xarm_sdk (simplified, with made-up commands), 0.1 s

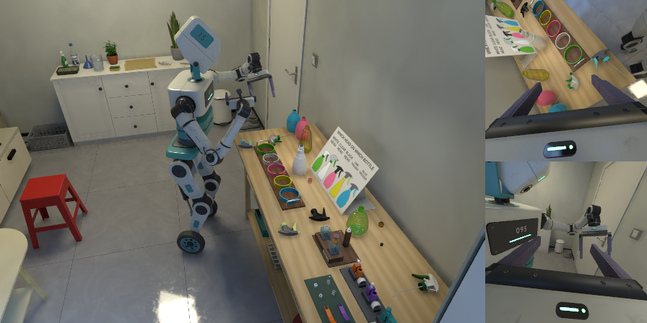R 334 -55 423, -29 95 -7, 95 30 7, 128. L 450 175 298, 30 -44 -85, -93 7 -37, 128. Base. Camera 691 -1873 1239, -15 81 -57, 98 17 -2
right.set_servo_cartesian([333.9, -54.9, 422.5, 137.2, -84.5, 150.0])
right.set_gripper_position(850)
left.set_servo_cartesian([449.6, 174.7, 297.6, -156.6, -22.7, -103.6])
left.set_gripper_position(850)
base.move(0.0, 0.0, 0.0)

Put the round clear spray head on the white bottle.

right.set_servo_cartesian([333.7, -55.9, 422.5, 136.8, -84.5, 150.1])
left.set_servo_cartesian([449.6, 174.5, 297.6, -156.6, -22.6, -103.6])
base.move(1.2, 0.0, 4.3)
